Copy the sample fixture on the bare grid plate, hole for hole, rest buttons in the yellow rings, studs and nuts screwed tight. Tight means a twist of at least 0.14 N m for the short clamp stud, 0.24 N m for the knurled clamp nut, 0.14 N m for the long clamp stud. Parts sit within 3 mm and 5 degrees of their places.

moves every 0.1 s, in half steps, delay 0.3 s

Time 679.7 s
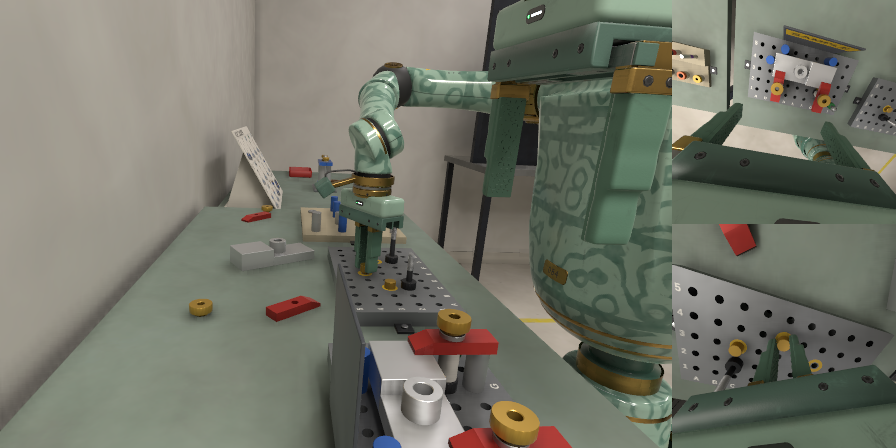C515 R516565419500600499442501581016e529486486 L534516317500600500490500599110e593477278

hold
R500500500500500500500
hold
hold
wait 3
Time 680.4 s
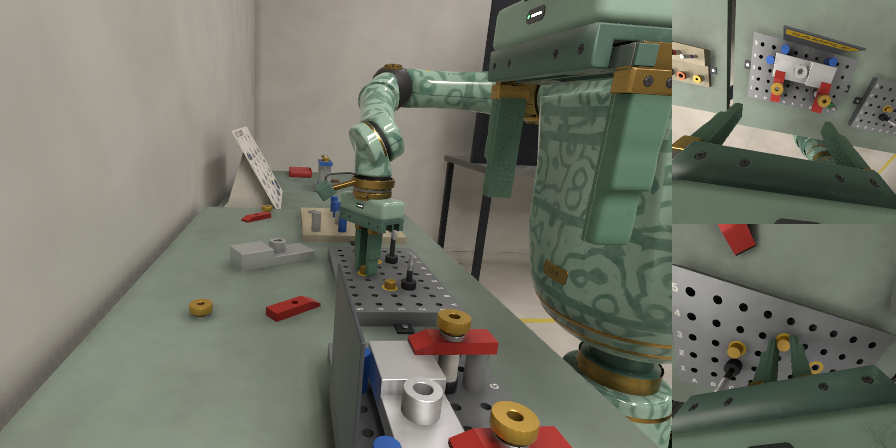C515 R516566419500600499442501581016e529487486 L534516317500600500490500599110e593477278

hold
hold
R500500500500500500510
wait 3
R503492501
R502466504500504500500
R501442513500508500500
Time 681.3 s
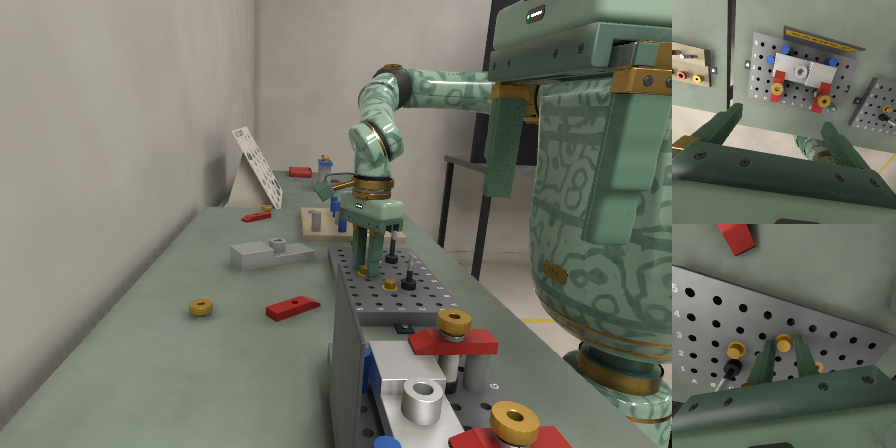C515 R516566419500600499442501581026e529487486 L534516316500600500490500599110e593477278

R502442541500514500500
R503456576500520500507
R503476605500526500500
R504490622501528497500
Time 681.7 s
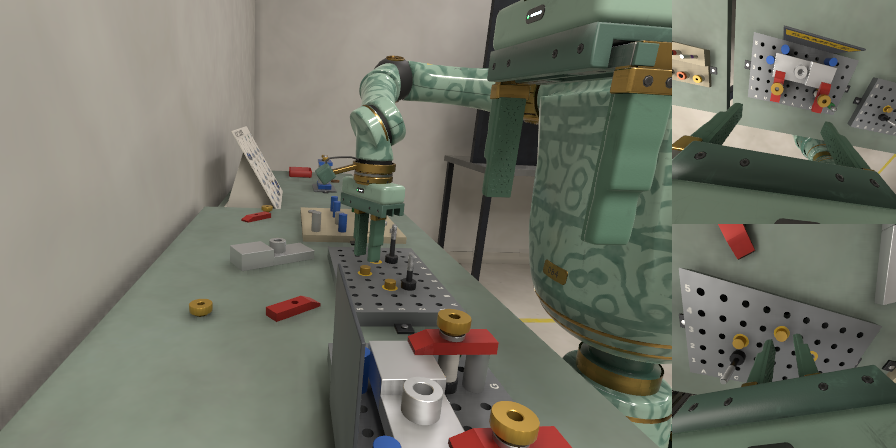C515 R516558421500600499445501584026e530483488 L534516316500600500490500599110e593477278

R506498630501530497500
R504498635502532499500
R506498639502532499500
R506498639502532499500
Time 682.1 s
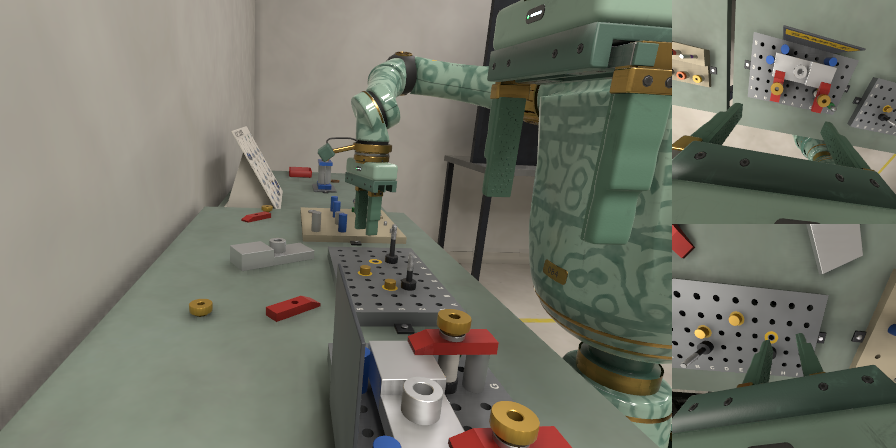C515 R517554443500600498461501592033e536478506 L534516317500600500490500599110e593477278

R506498639502532499500
R505498637502532499500
R505500637502532499500
R504500640502534499500
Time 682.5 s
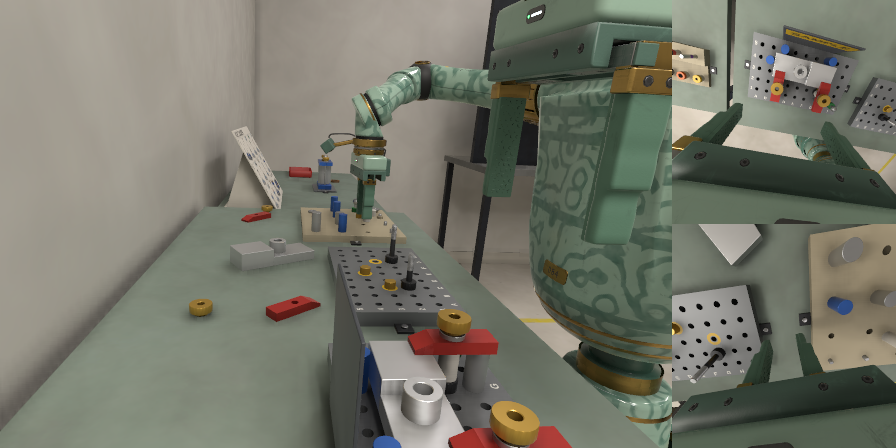C515 R518553471499600498484502599033e553479528 L534516317500600500490500599110e593477278

R504498640502532499500
R505498633502530499500
R504504617502528499500
R504512598502524499500
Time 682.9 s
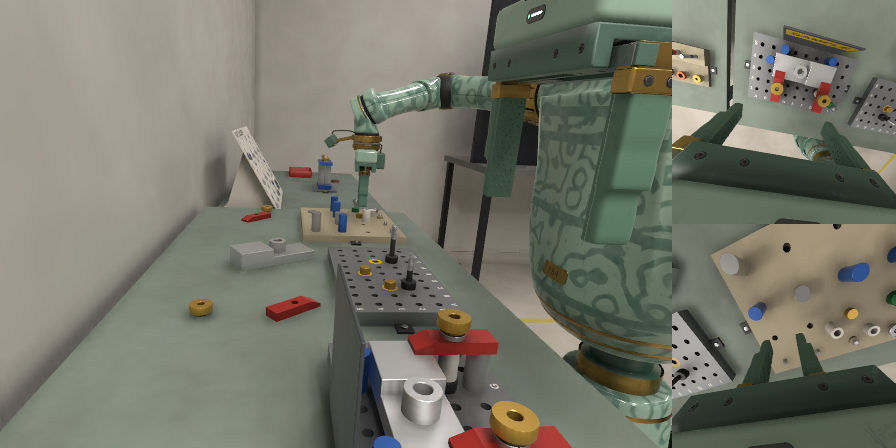C515 R518553499499600498507502600033e572484542 L534516317500600500490500599110e593477278

R503524567502518499500
R502530537503512501500
R501522515503506501500
hold
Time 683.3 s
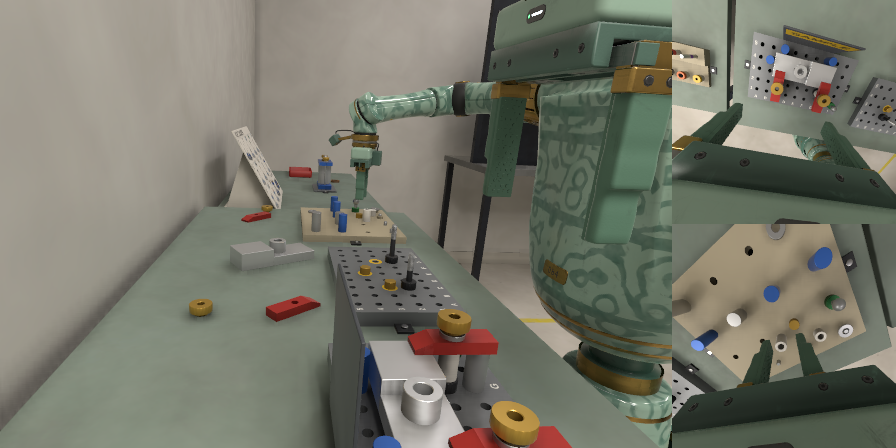C515 R519554522499600498525502597033e585488547 L534516317500600500490500599110e593477278

hold
hold
hold
hold
R501498497
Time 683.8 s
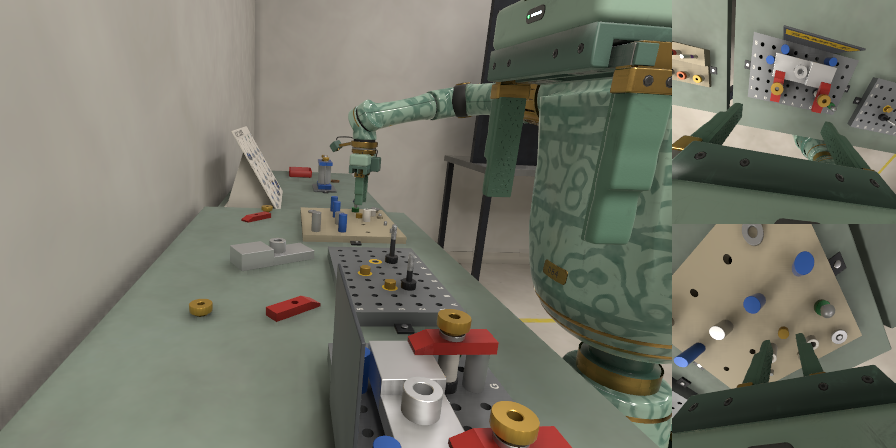C515 R519558525499600499529501596033e586488547 L534516317500600500490500599110e593477278

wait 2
R500504500
R500524500
R501544502
R501546502
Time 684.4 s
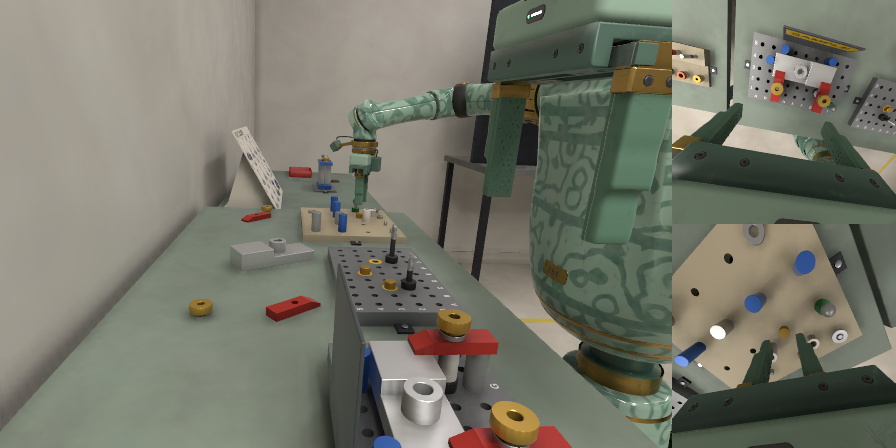C515 R519558525499600499529501596033e586488547 L534516317500600500490500599110e593477278

R502534499
R502518499
hold
hold
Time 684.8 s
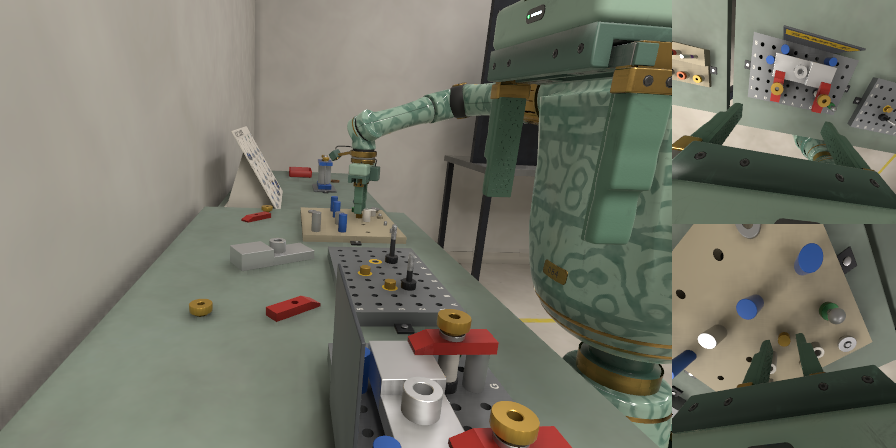C515 R519565525499600499529501596033e584489547 L534516317500600500490500599110e593477278

R500498500500500500466
hold
hold
hold
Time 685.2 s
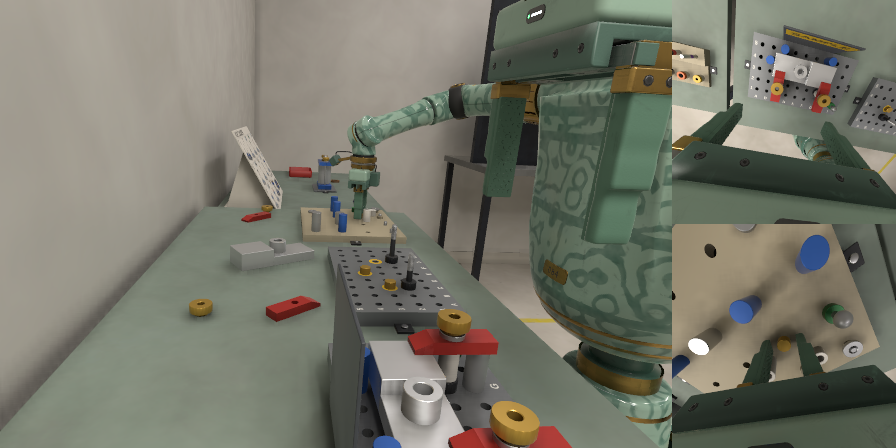C515 R519568525499600499529501596033e584489547 L534516317500600500490500599110e593477278

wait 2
R500478500
R500456500
R502432499
R501420493
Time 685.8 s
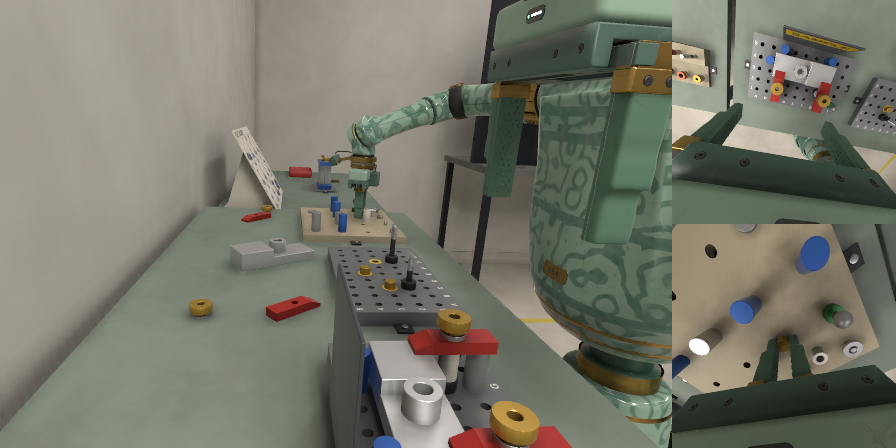C515 R519567525499600499529501596016e584489547 L534516317500600500490500599110e593477278

R503432463
R502456428
R503482399e457480489
R505500383e443474483
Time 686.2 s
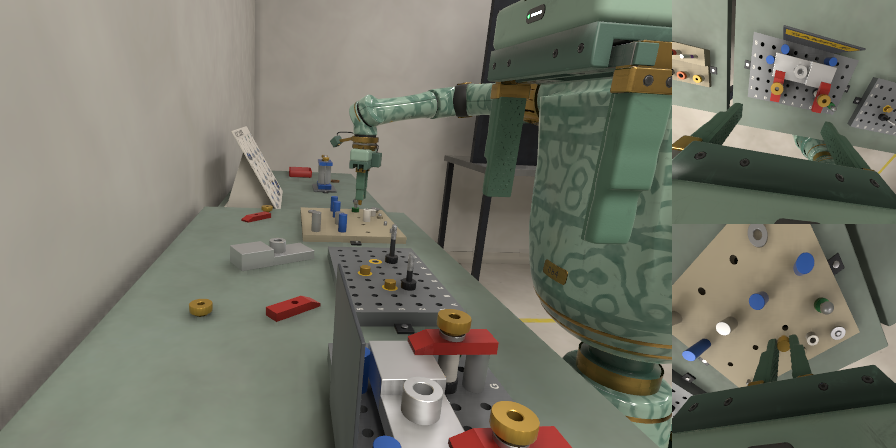C515 R519553523498600499529501596016e587488548 L534516317500600500490500599110e593477278

R505508374
R506510367
R505510365
R506512362
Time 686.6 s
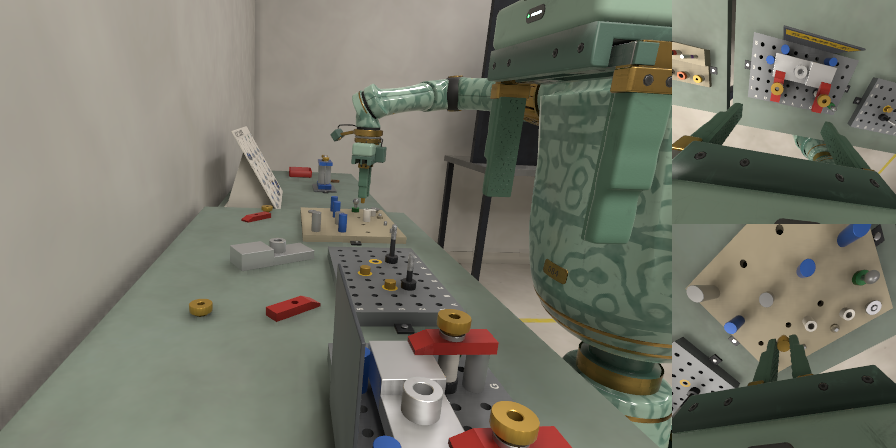C515 R520550502499600500529500596016e579485545 L534516317500600500490500599110e593477278

R506512362e402478423
R504510363e405478410
R503508366
R505510369
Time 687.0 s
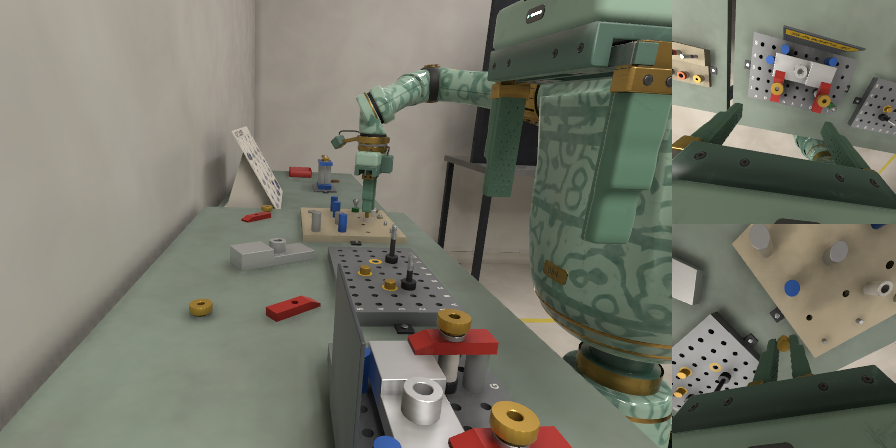C515 R521553474500600500529500596016e560480535 L534516317500600500490500599110e593477278

R505516385
R503520403
R503528432
R503532463
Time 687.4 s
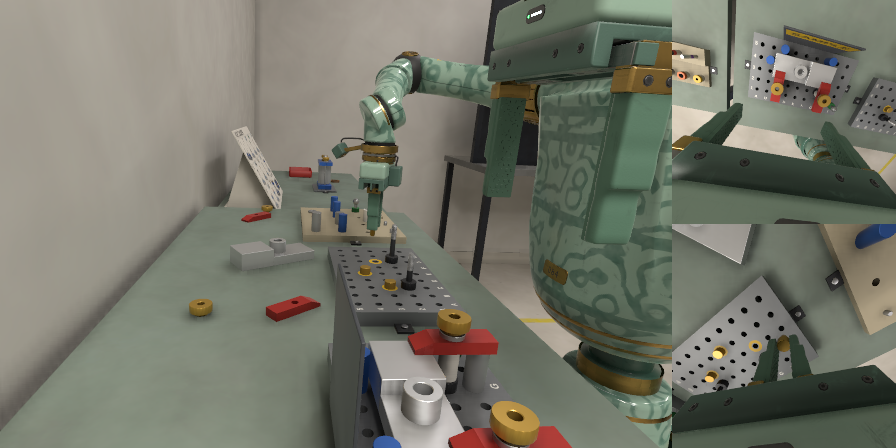C515 R521555447500600500529500596016e542476515 L534516316500600500490500599110e593477278

R501524484
hold
hold
hold
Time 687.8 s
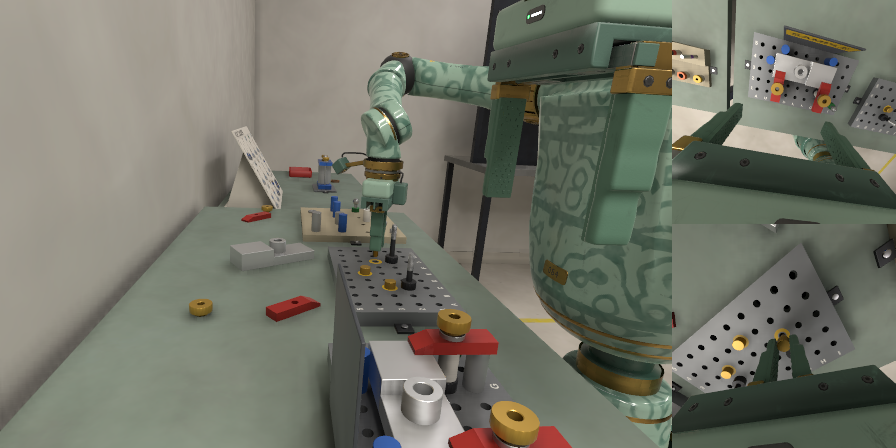C515 R522561435501600499529500596016e534479501 L534516316500600500490500599110e593477278

hold
R503502501
R502504499
R502506499
R502508499
R503510501
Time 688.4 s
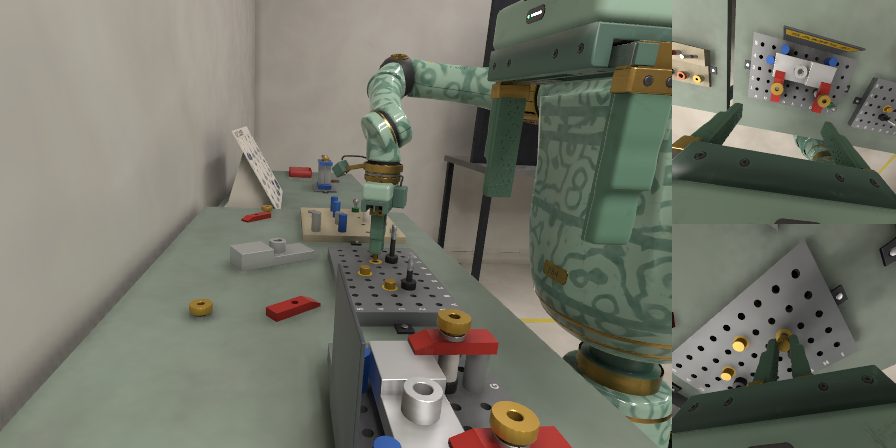C515 R522562435500600499529501596016e534480501 L534516317500600500490500599110e593477278

R502510499
R500510500
R500510500
R502510499
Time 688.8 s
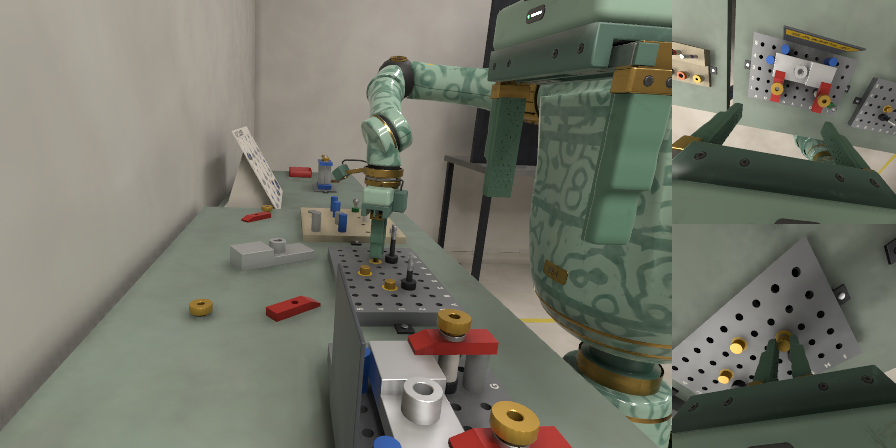C515 R522564434500600499529501596016e533481500 L534516317500600500490500599110e593477278

R502510499
hold
hold
hold
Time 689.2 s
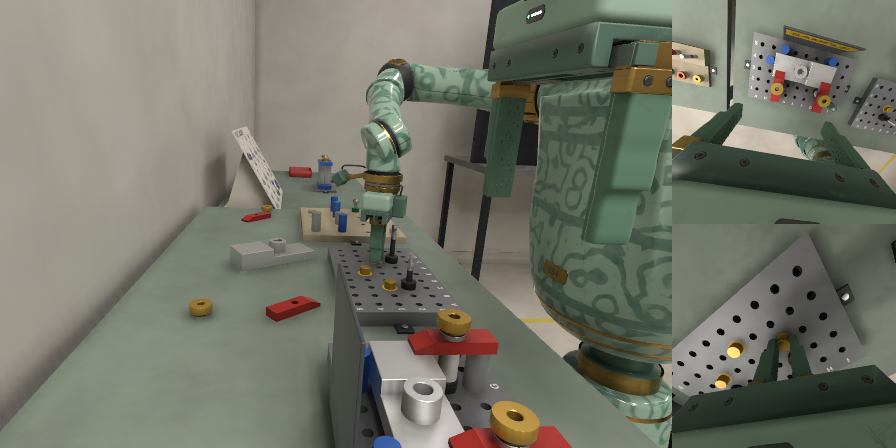C515 R522566434500600499529501596016e533483500 L534516317500600500490500599110e593477278

R500500500
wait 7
R500500500500500500510
hold
hold
hold
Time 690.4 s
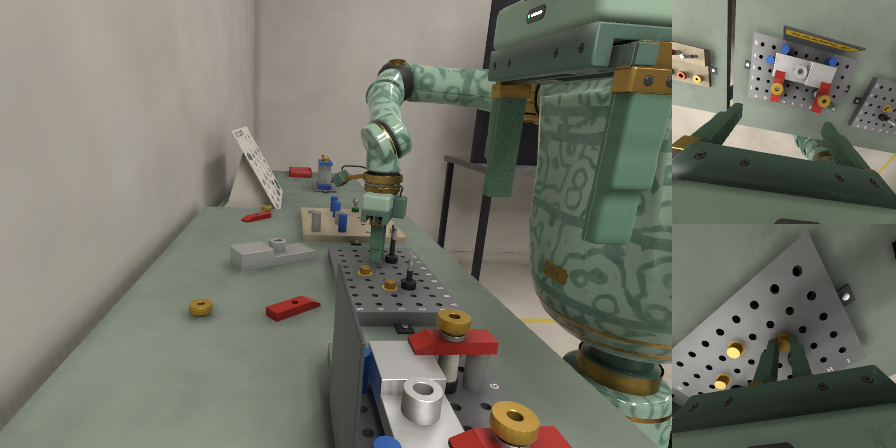C515 R522566434500600499529501596016e533483500 L534516317500600500490500599110e593477278

R503492501
R501466502
R497444508498496501509
R490440536498490501500
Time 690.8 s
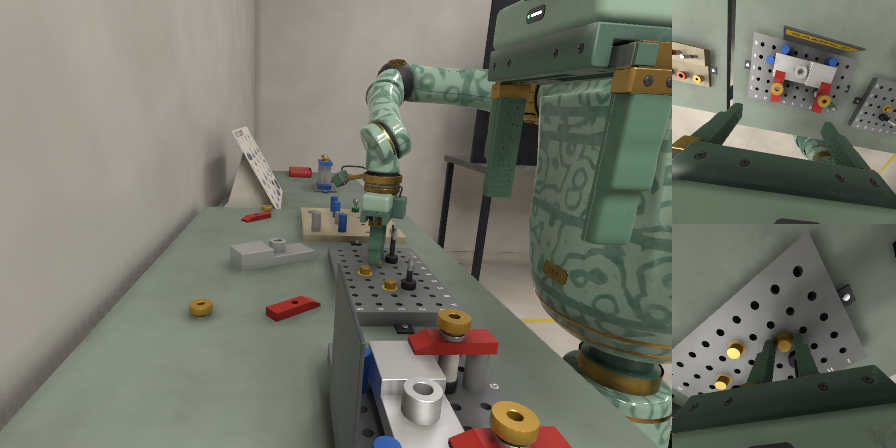C515 R522566434501600499529501596026e533483500 L534516317500600500490500599110e593477278

R482450566500486500500
R476468591500482500500
R473482601502480499500
R472490608502480499500
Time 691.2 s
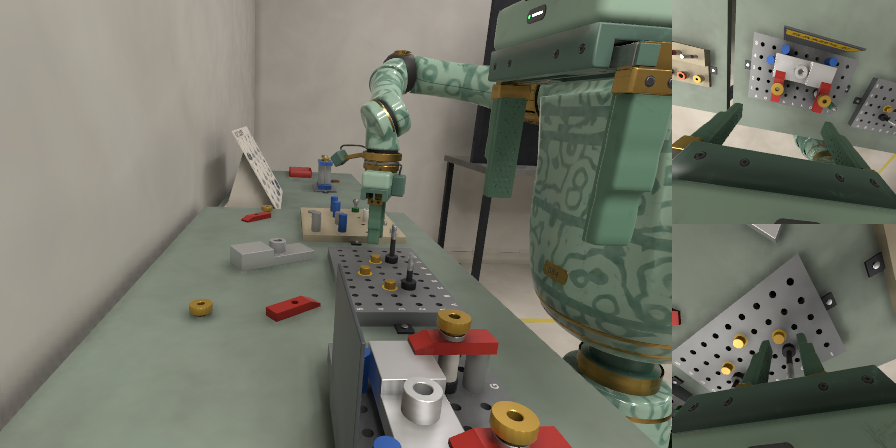C515 R521556439500600498525502597035e536477504 L534516316500600500490500599110e593477278

R472492608502480499500
R470492609500480500500
R470492609500480500500
R473496601503482501500
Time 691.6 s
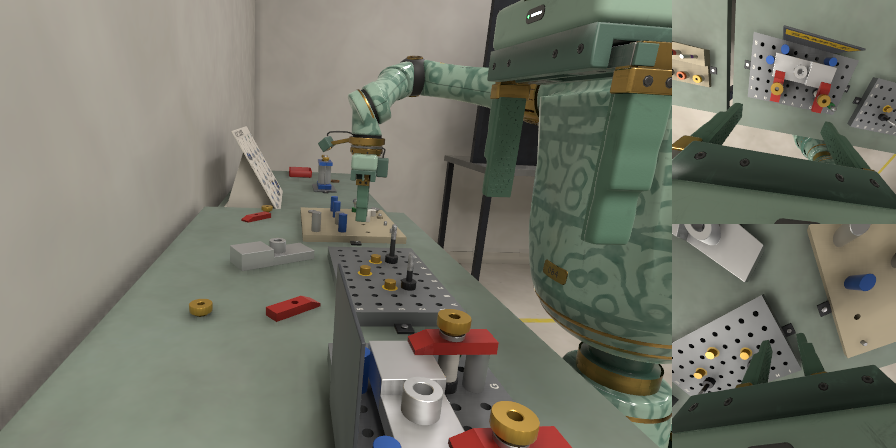C515 R515552460500600498511502599035e546477521 L534516317500600500490500599110e593477278

R477506588503484501500
R484520560503486501500
R491528533500490500500
R495520513
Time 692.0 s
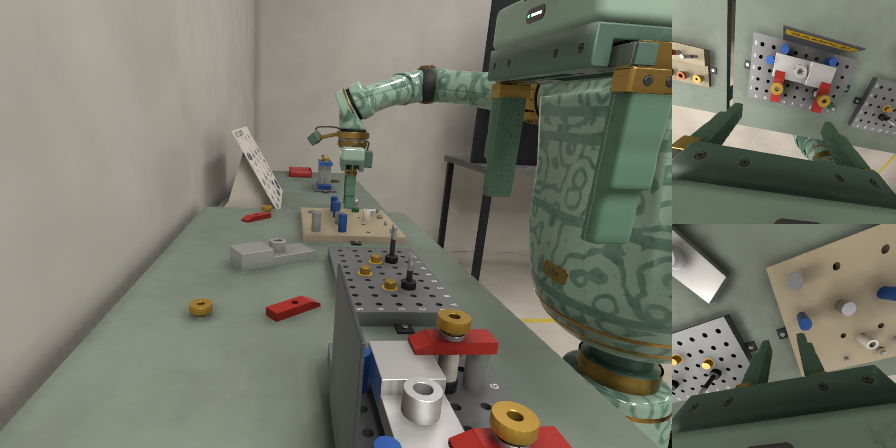C515 R509551482499600498497502600035e557481533 L534516317500600500490500599110e593477278

hold
hold
R502502499
R502520499503500501500
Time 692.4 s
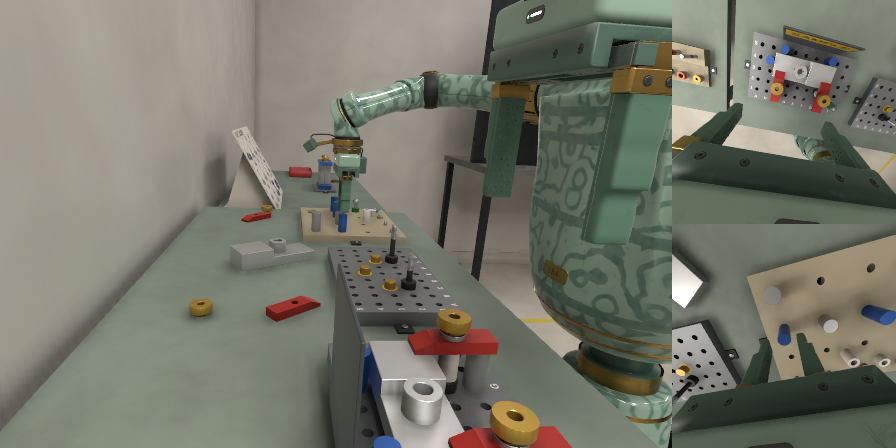C515 R507555488499600498491502600035e560484535 L534516317500600500490500599110e593477278

R502536499
R502538499
R502528499
R503514501
hold
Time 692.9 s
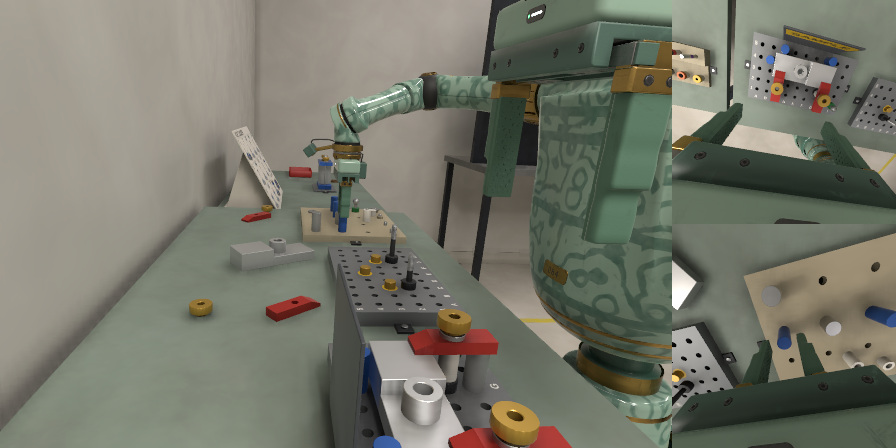C515 R507559488499600499491501600035e559485535 L534516317500600500490500599110e593477278

hold
R500498500500500500464
hold
hold
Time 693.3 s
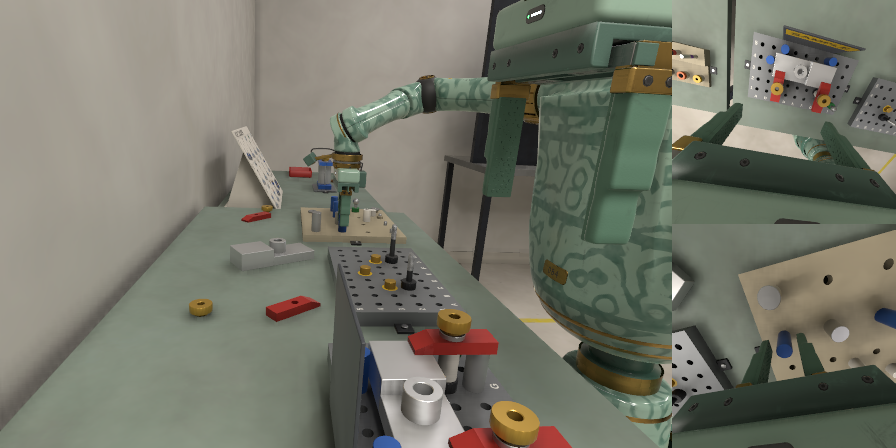C515 R507563488499600499491501600035e559487534 L534516317500600500490500599110e593477278

hold
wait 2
R502478499
R501456497
R502436490
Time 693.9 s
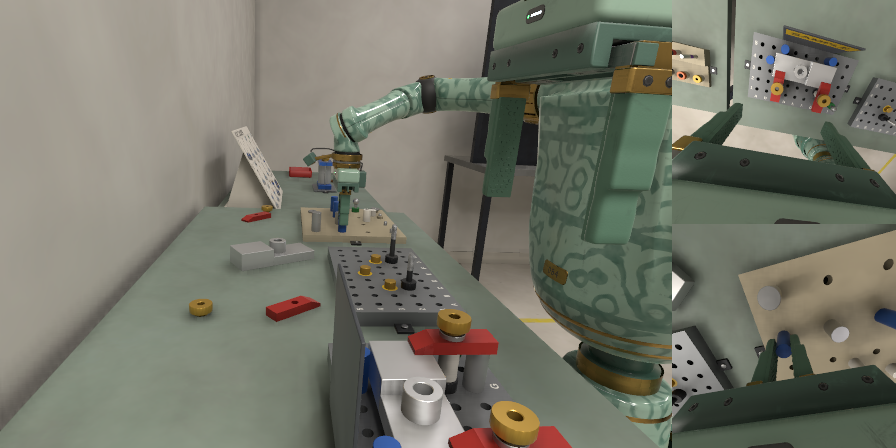C515 R507563488499600499491501600019e559487534 L534516317500600500490500599110e593477278

R504428476
R508446446
R509472416e459472464
R511492391
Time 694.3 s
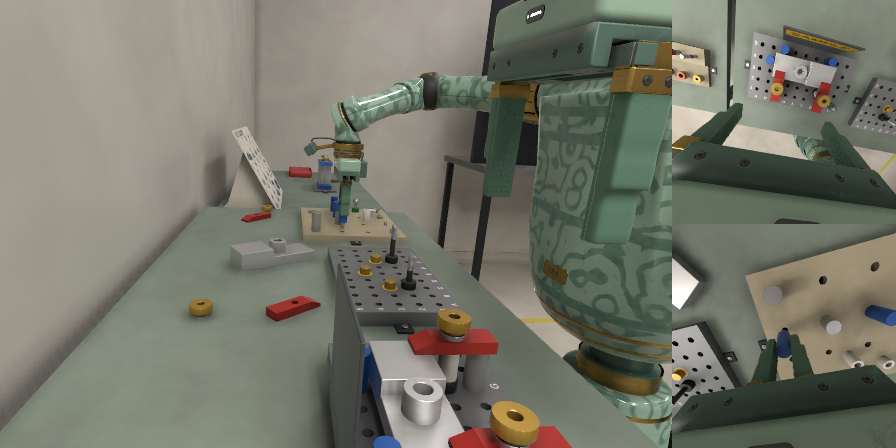C515 R507555487499600499491501600019e560484535 L534516317500600500490500599110e593477278

R515500378
R516504371
R517504368
R517504368
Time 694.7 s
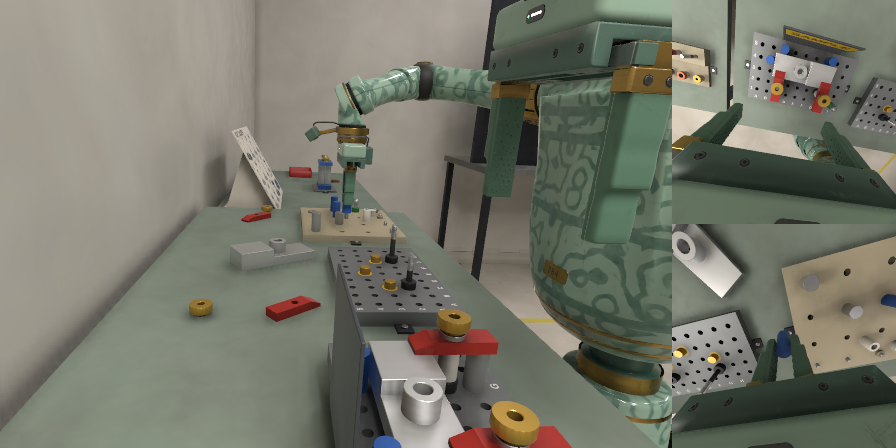C515 R509548472499600500491500600019e552479528 L534516317500600500490500599110e593477278

R518504365
R517504368
R517504368
R515502372
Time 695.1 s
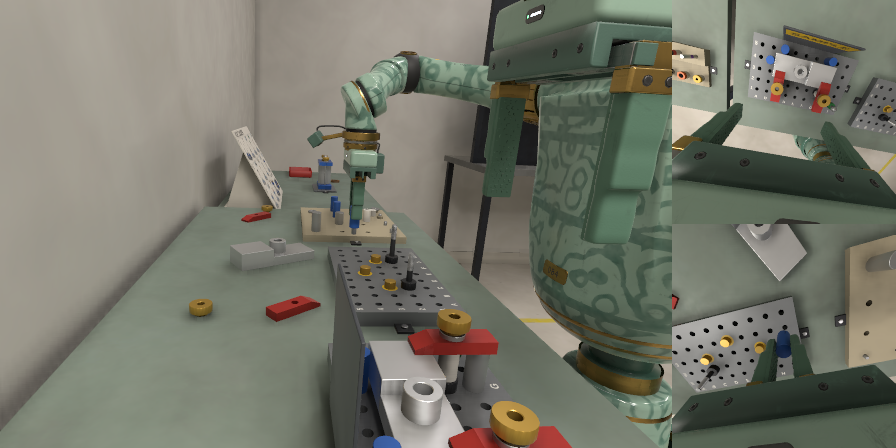C515 R512549445500600500491500600019e538476509 L534516317500600500490500599110e593477278

R516504375
R514510389
R512516408
R509524438
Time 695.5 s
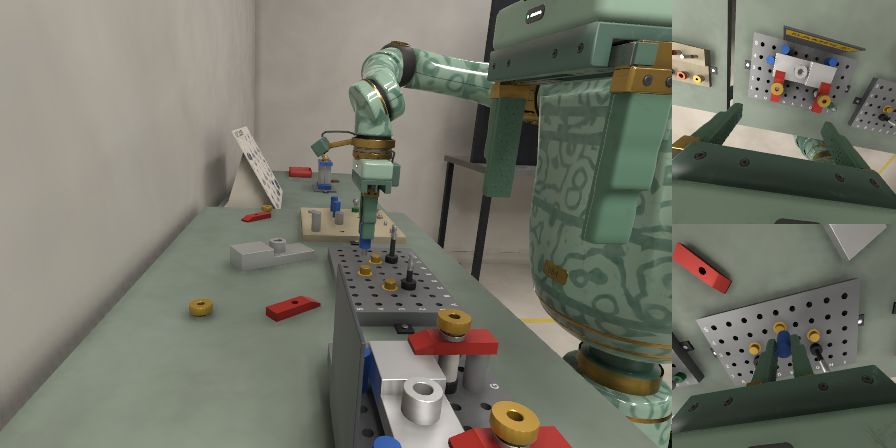C515 R516550417500600500491500600019e530475485 L534516317500600500490500599110e593477278

R506528466
R502520486
hold
R500500500
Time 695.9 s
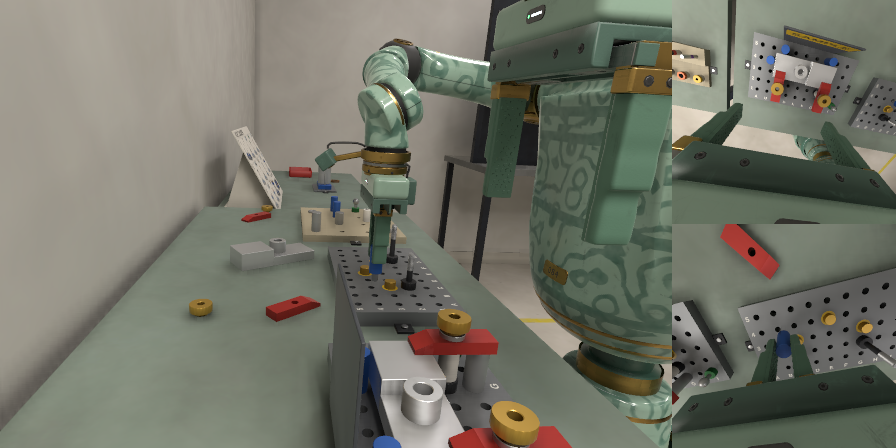C515 R518554398500600500491500600019e528478466 L534516316500600500490500599110e593477278

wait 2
R501500502
R501502502
R501506502
R500508500
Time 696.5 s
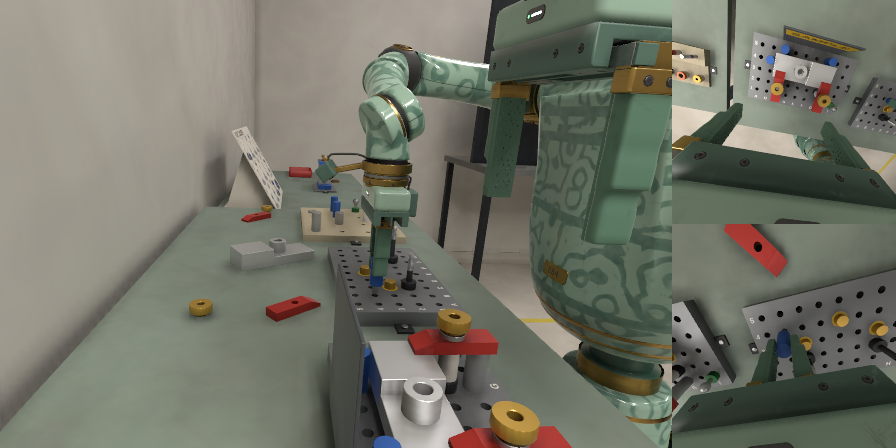C515 R518557396500600499491501600019e528480464 L534516316500600500490500599110e593477278

R500510500
R503510501
R503514501
R500512500
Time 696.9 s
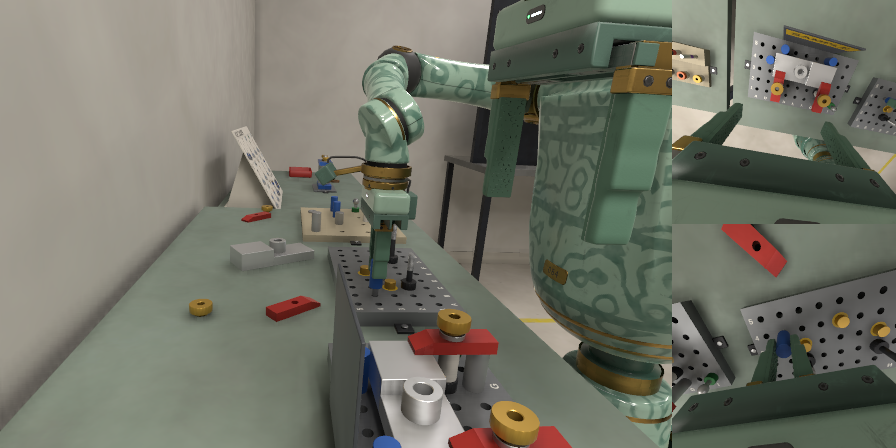C515 R518558396500600499491501600019e528481464 L534516316500600500490500599110e593477278

R500510500499500498500
R502508499
hold
hold
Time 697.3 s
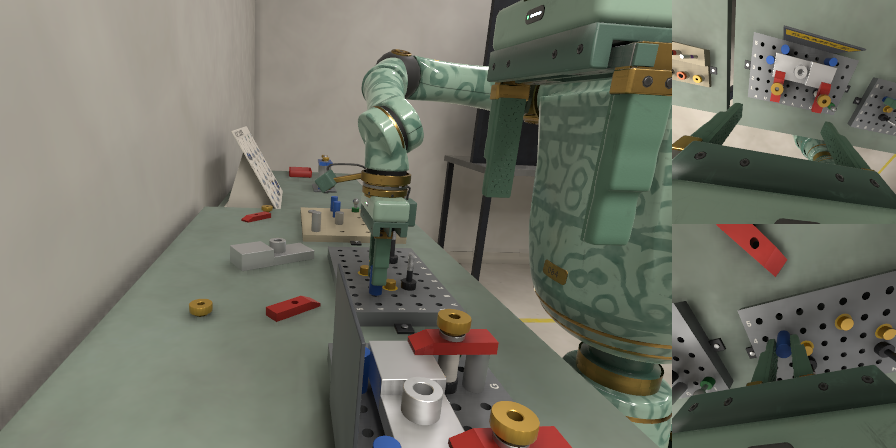C515 R518561396500600499491501600019e528483464 L534516316500600500490500599110e593477278

R500498500
hold
hold
hold
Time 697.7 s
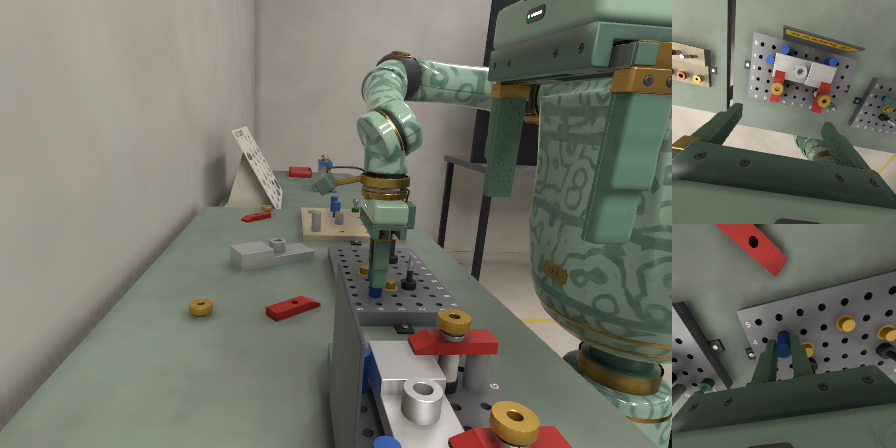C515 R518561396501600499491501600019e528484464 L534516317500600500490500599110e593477278

R502500499500500500510
hold
R500498500
R501474502
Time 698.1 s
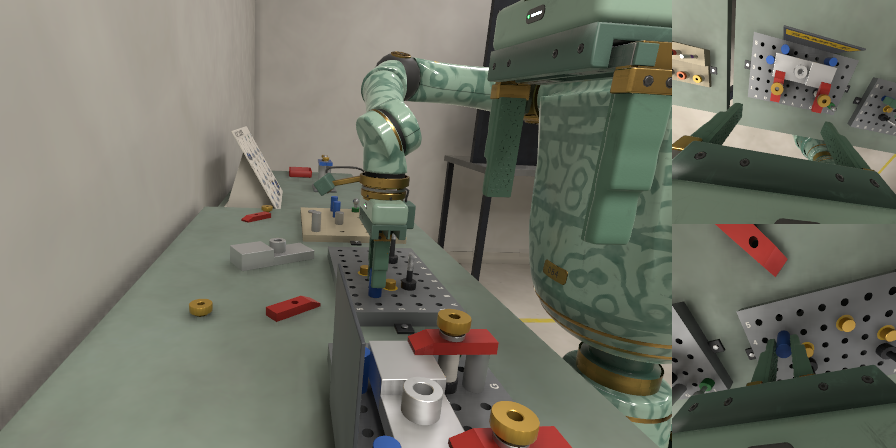C515 R518561396501600499491501600020e528484464 L534516317500600500490500599110e593477278

R499446503
R498426514
R497422532500500500507
R494444562
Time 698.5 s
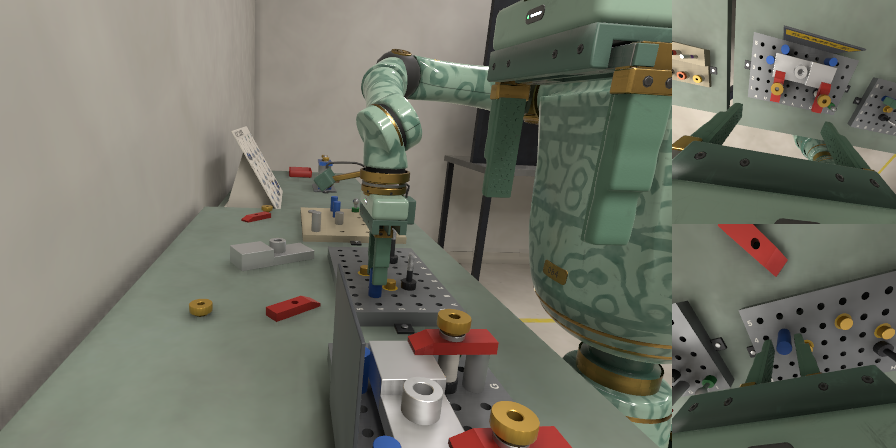C515 R518558396501600499491501600029e528483464 L534516316500600500490500599110e593477278

R490474591
R487496614
R484502631
R485506637
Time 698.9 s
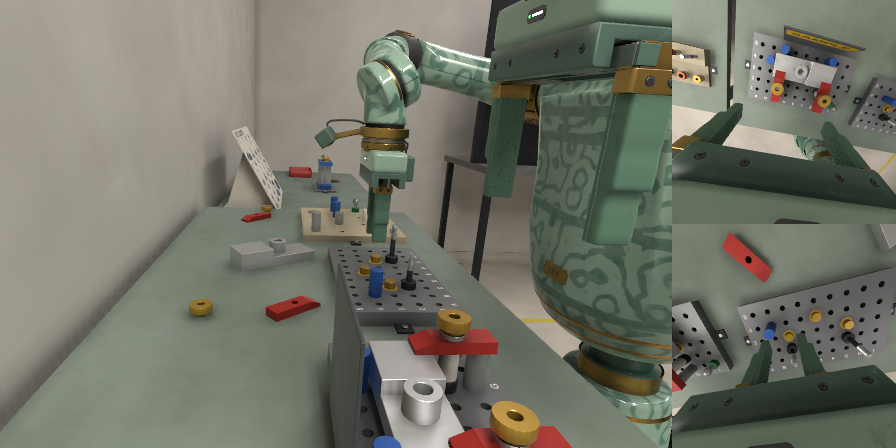C515 R517545405500600499491501600036e529473473 L534516316500600500490500599110e593477278

R486506639
R487506637
R485506637
R484506640
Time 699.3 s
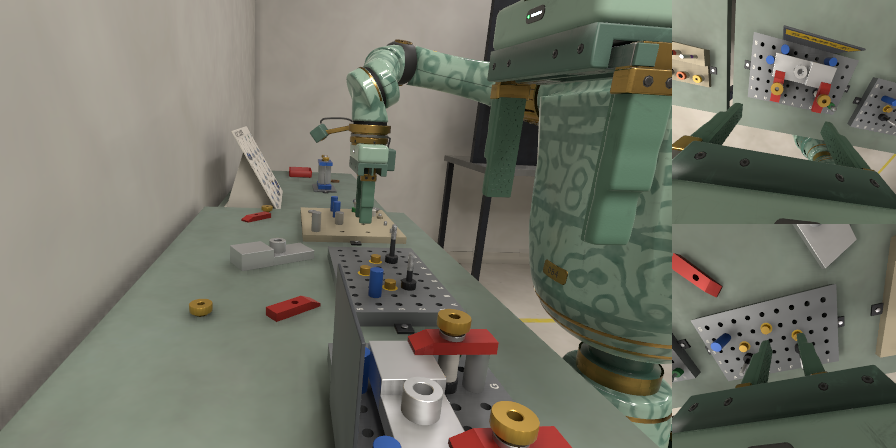C515 R514545432500600498491502600036e533473497 L534516317500600500490500599110e593477278

R486506639
R486506639
R485508637
R484508640
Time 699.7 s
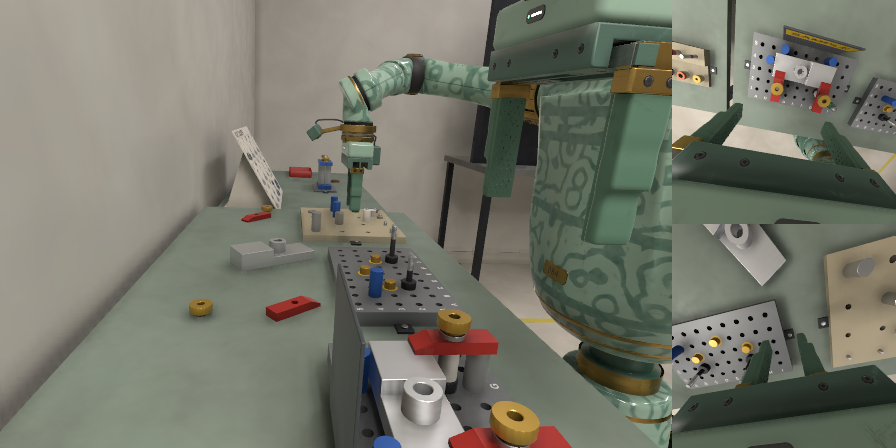C515 R511546460500600498491502600036e545476519 L534516317500600500490500599110e593477278

R485506637
R485506637
R487506632
R488510621
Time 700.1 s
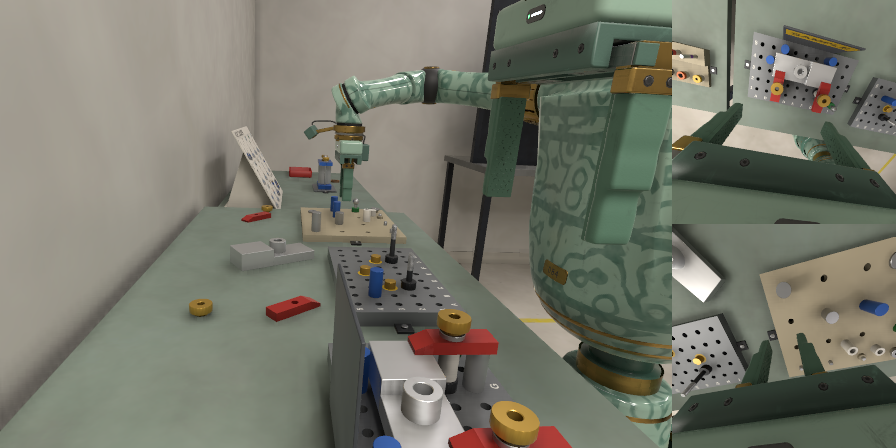C515 R507548489500600498491502600036e560481534 L534516317500600500490500599110e593477278

R490516604501500502500
R493524574
R494532545
R498526519
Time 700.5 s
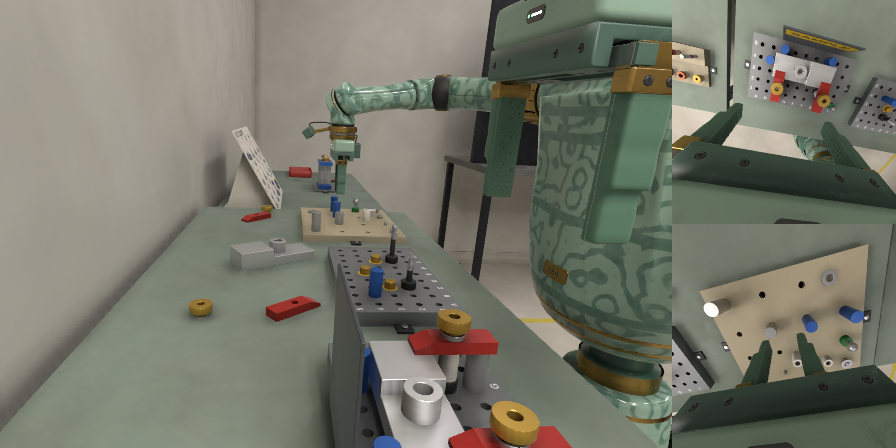C515 R504550515499600498491502600036e570485541 L534516317500600500490500599110e593477278

hold
hold
hold
R503520501
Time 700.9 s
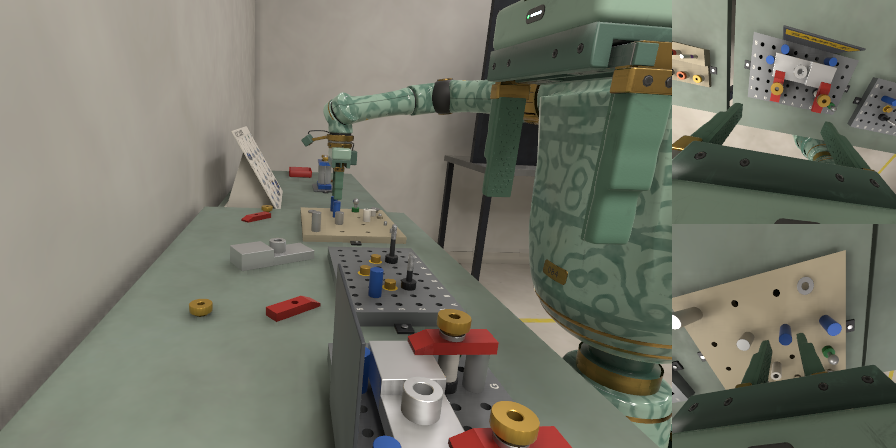C515 R503555523499600498491502600036e572487542 L534516317500600500490500599110e593477278

R504540503502500499500
R504542503
R501528502
R502514499
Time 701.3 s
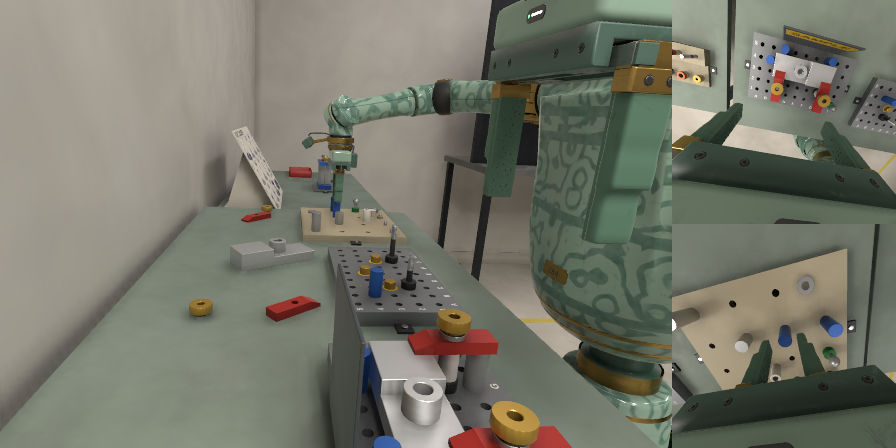C515 R503558523499600499491501600036e572487542 L534516317500600500490500599110e593477278

hold
hold
R500498500500500500464
hold
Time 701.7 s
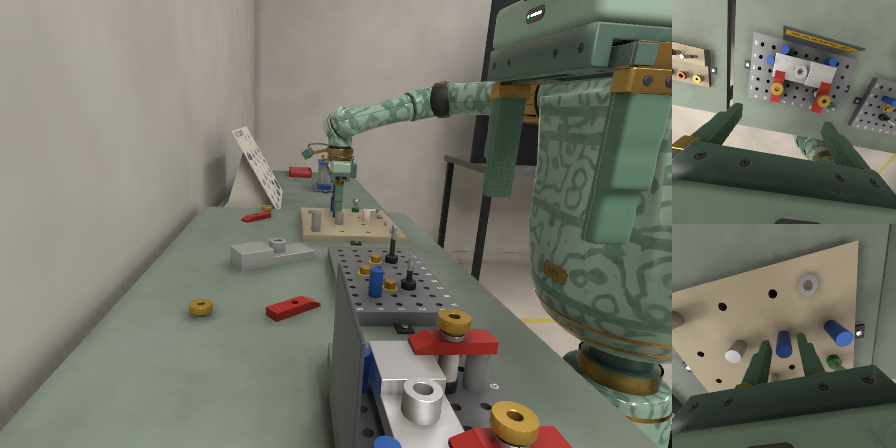C515 R503563523499600499491501600036e571489542 L534516317500600500490500599110e593477278

hold
hold
hold
hold
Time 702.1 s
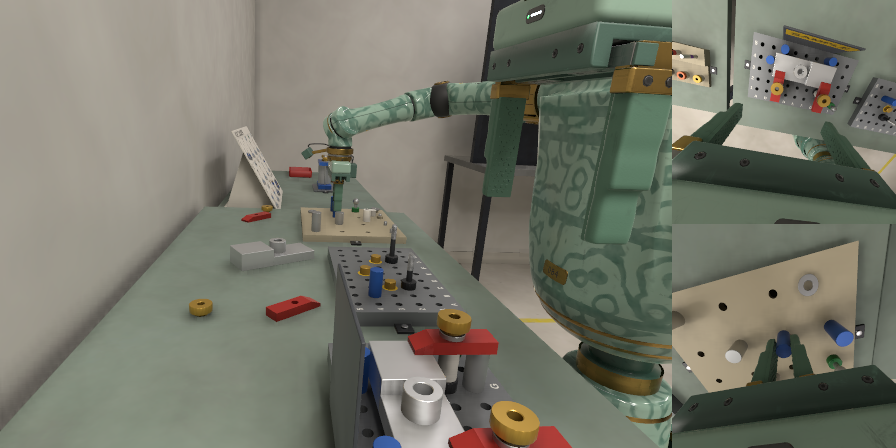C515 R503563523499600499491501600019e571489542 L534516317500600500490500599110e593477278

R500478500
R502456499
R502434490e506478504
R502428477
R503446445
R505472416
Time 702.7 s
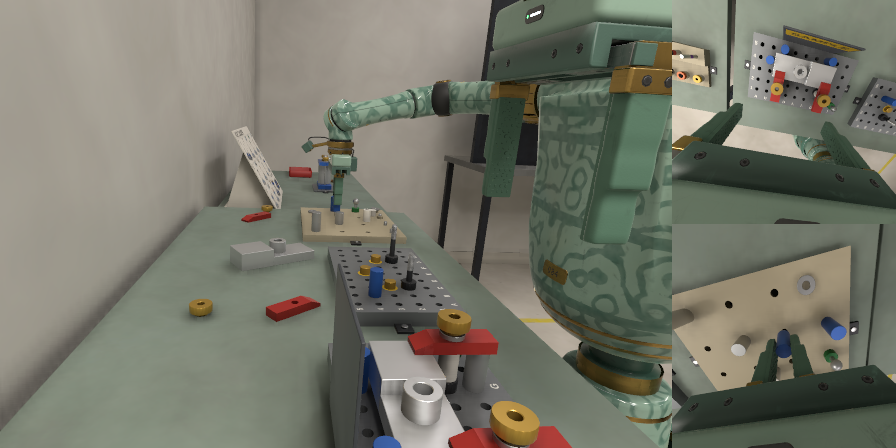C515 R504557523499600499491501600019e572488542 L534516317500600500490500599110e593477278

R506490391
R506500376
R507504369
R509502370e439482456
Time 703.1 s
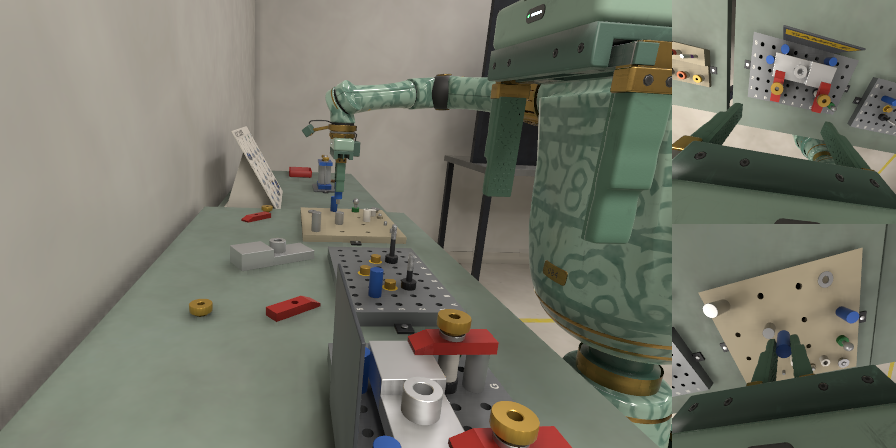C515 R504548510499600500491500600019e570484541 L534516317500600500490500599110e593477278

R508502368e435480447
R508502368e433480438
R508504370
R507502369498500501500
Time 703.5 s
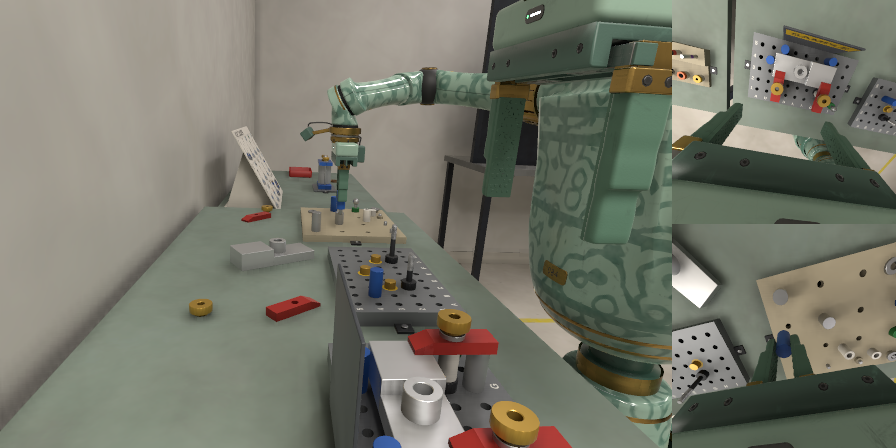C515 R506549483500600500491500600019e558482534 L534516317500600500490500599110e593477278

R507502369
R508502368
R508502366
R507502369
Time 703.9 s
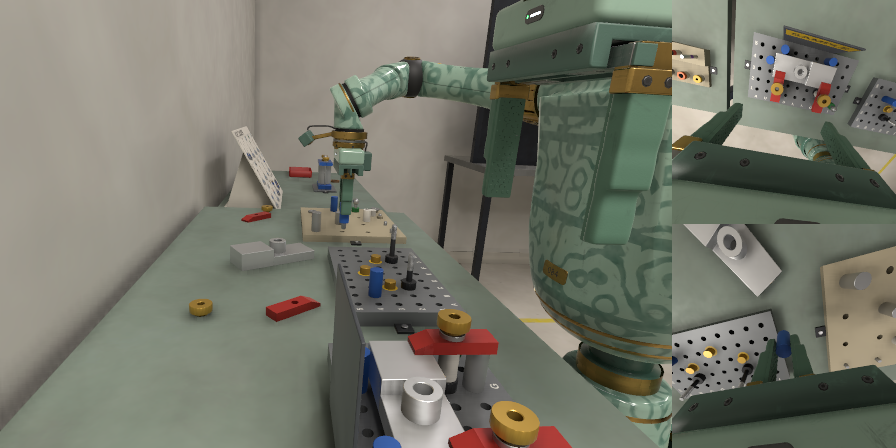C515 R507550455500600500491500600019e544478518 L534516317500600500490500599110e593477278

R507502369
R507502373
R505508389
R507514406
